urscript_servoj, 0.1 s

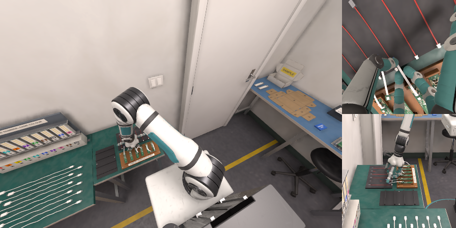R joints -33 54 107 -44 10 -107, 526 263 822, 24 1 -97, -97 -4 -24, 16, tips 0 -15 146, 113 -37 129, 10 13 146, -9 13 146, -113 -37 129. Torso joints 790. Base. Camera 13 158 1731, 58 -26 -77, -40 -92 0
servoj([-0.5692, 0.9349, 1.8658, -0.7718, 0.1737, -1.8669])
rq_move(229)
set_thumb([0.000, -0.015, 0.146])
set_index([0.113, -0.037, 0.129])
set_middle([0.010, 0.013, 0.146])
set_ring([-0.009, 0.013, 0.146])
set_little([-0.113, -0.037, 0.129])
set_torso([0.790])
set_base([0.000, 0.000, 0.0000])

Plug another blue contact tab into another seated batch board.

rq_move(241)
set_thumb([0.000, -0.012, 0.144])
set_index([0.107, -0.035, 0.134])
set_middle([0.008, 0.010, 0.144])
set_ring([-0.008, 0.011, 0.145])
set_little([-0.106, -0.035, 0.135])
set_base([0.000, 0.000, 0.0001])
